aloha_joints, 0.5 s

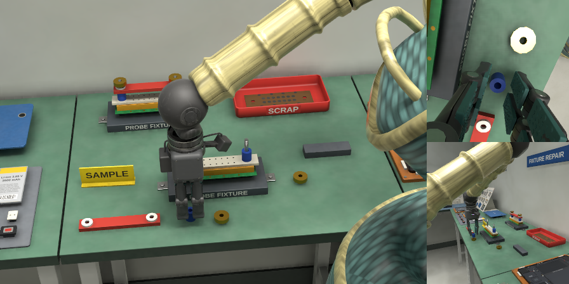R joints 125 23 54 115 -66 -61 15, 621 4 40, 0 0 -100, -87 50 0, 28. Torso joints 478. Camera -243 524 963, 66 -44 -61, -57 -82 -3
[2.190, 0.406, 0.948, 2.013, -1.144, -1.060, 0.266, 0.25, 0.478]

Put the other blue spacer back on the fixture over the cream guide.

[2.167, 0.401, 0.938, 2.016, -1.174, -1.042, 0.281, 0.25, 0.479]
